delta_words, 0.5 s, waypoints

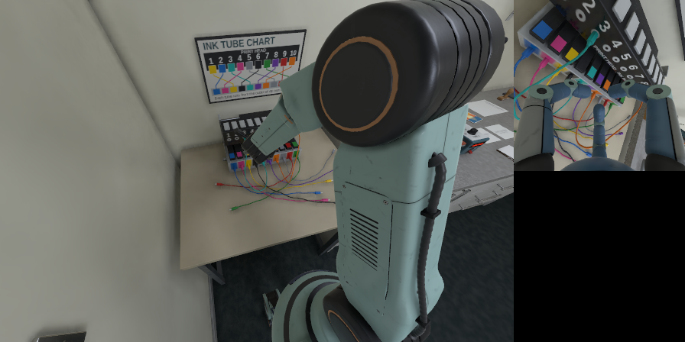R 12 507 540, 2 67 74, 88 -36 30, 28, tips 0 -22 133, 19 11 133, -19 11 133. Base. Head -14 52. Camera 1556, 0 78 62, 100 0 0

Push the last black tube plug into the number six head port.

R right 112 down 23 near 76 tipnear 3 cw 33 tipleft 1 open 1t500500500i500500500m500500500 B500500500
